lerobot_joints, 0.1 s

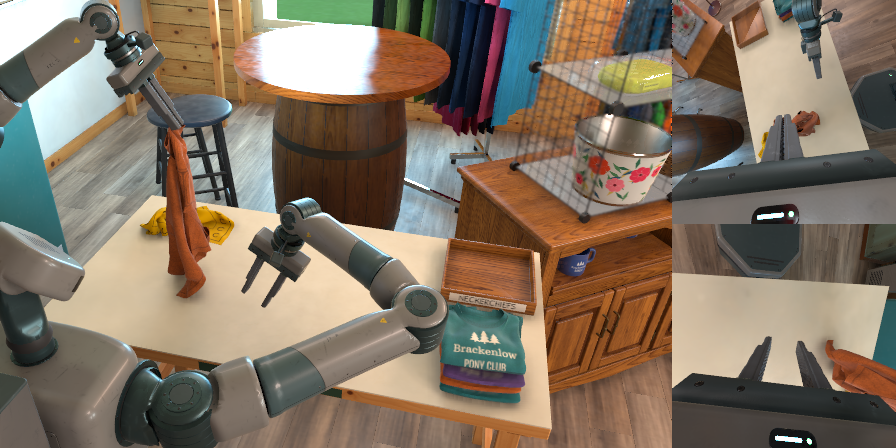R joints 99 54 -85 115 -68 77 -110, 529 -183 110, -1 42 -91, 16 89 42, 46. L joints 131 18 -88 61 -54 93 -45, 637 31 470, 20 -42 -89, -96 9 -26, 3. Torso joints 527. Base. Camera -510 -613 1045, 81 19 -55, 24 -97 2
{"right_j1.pos": 99.1, "right_j2.pos": 54.4, "right_j3.pos": -84.9, "right_j4.pos": 115.2, "right_j5.pos": -67.7, "right_j6.pos": 76.9, "right_j7.pos": -109.7, "right_grip.pos": 36, "left_j1.pos": 131.0, "left_j2.pos": 18.4, "left_j3.pos": -87.8, "left_j4.pos": 61.1, "left_j5.pos": -54.4, "left_j6.pos": 93.4, "left_j7.pos": -44.9, "left_grip.pos": 2, "t1.pos": 526.9, "forward.pos": 0.0, "left.pos": 0.0, "turn_left.pos": 0.0}

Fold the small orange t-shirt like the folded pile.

{"right_j1.pos": 99.1, "right_j2.pos": 54.4, "right_j3.pos": -84.9, "right_j4.pos": 115.2, "right_j5.pos": -67.7, "right_j6.pos": 76.9, "right_j7.pos": -109.7, "right_grip.pos": 36, "left_j1.pos": 133.3, "left_j2.pos": 15.7, "left_j3.pos": -85.3, "left_j4.pos": 51.7, "left_j5.pos": -55.2, "left_j6.pos": 95.5, "left_j7.pos": -51.9, "left_grip.pos": 1, "t1.pos": 527.0, "forward.pos": 0.0, "left.pos": 0.1, "turn_left.pos": 0.0}
